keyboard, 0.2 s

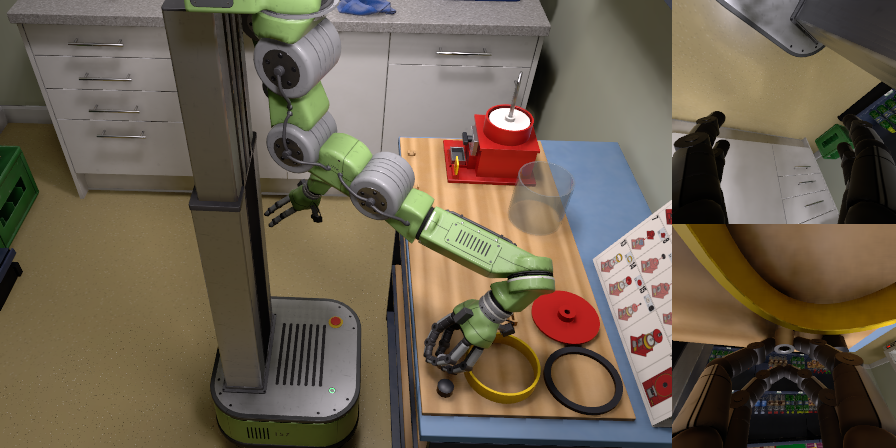R 211 1047 701, -57 81 -12, 21 0 -98, 16, tips 18 -15 146, 18 17 146, -18 5 146, -18 -6 146. L -120 1327 1397, -43 87 26, -82 -25 -51, 126, tips 18 74 147, 18 -74 147, -18 -74 147, -18 74 147. Base. Camera 1939, 1 70 71, 100 -1 0

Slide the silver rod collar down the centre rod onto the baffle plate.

R> x15
